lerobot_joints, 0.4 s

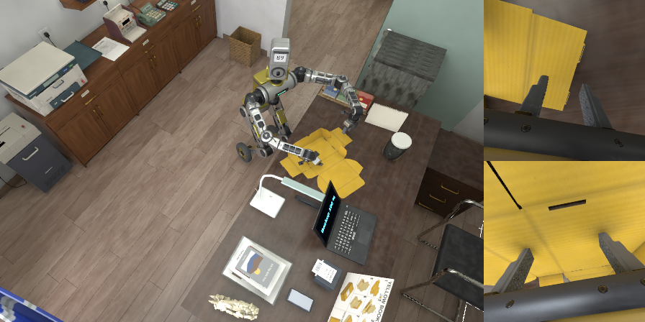R joints 78 18 -71 50 102 -78 -64, 592 -55 778, -1 57 -82, -100 -2 0, 93. L joints 92 41 -88 69 94 -92 27, 549 267 808, 0 -8 -100, 2 100 -8, 45. Torso joints 230. Base. Camera 1159 -1085 2540, -42 29 -86, 58 82 0
{"right_j1.pos": 78.3, "right_j2.pos": 18.1, "right_j3.pos": -70.5, "right_j4.pos": 50.0, "right_j5.pos": 102.2, "right_j6.pos": -78.3, "right_j7.pos": -63.8, "right_grip.pos": 85, "left_j1.pos": 92.2, "left_j2.pos": 40.9, "left_j3.pos": -87.6, "left_j4.pos": 69.4, "left_j5.pos": 94.1, "left_j6.pos": -92.1, "left_j7.pos": 27.3, "left_grip.pos": 41, "t1.pos": 230.2, "forward.pos": 0.0, "left.pos": 0.0, "turn_left.pos": 0.0}

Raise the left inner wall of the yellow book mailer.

{"right_j1.pos": 77.5, "right_j2.pos": 17.8, "right_j3.pos": -71.1, "right_j4.pos": 49.7, "right_j5.pos": 101.7, "right_j6.pos": -77.7, "right_j7.pos": -64.2, "right_grip.pos": 85, "left_j1.pos": 89.8, "left_j2.pos": 39.9, "left_j3.pos": -89.8, "left_j4.pos": 70.7, "left_j5.pos": 93.6, "left_j6.pos": -88.0, "left_j7.pos": 29.3, "left_grip.pos": 41, "t1.pos": 229.9, "forward.pos": 0.0, "left.pos": 0.0, "turn_left.pos": 0.0}
